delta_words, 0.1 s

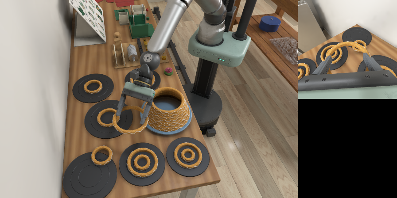R -71 673 510, -33 58 -74, -92 0 40, 88. Camera 1621, 0 75 67, 100 0 0

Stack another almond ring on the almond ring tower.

R right 23 up 5 away 18 ccw 1 open 2
